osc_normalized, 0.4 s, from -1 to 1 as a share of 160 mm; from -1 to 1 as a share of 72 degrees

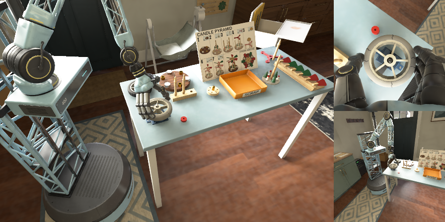R 530 113 91, 44 -24 -87, -48 -88 0, 141, tips 0 -81 178, 30 72 180, 0 83 178, -30 82 178. Base. Camera 696 -636 803, -11 70 -70, 99 13 -3

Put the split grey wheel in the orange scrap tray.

[0.000, 0.001, 0.289, 0.000, 0.000, 0.000, -0.65, 0.000, -0.001, -0.005, 0.000, 0.012, -0.007, 0.000, -0.027, 0.001, 0.000, -0.026, 0.006, 0.000, 0.000, 0.000]
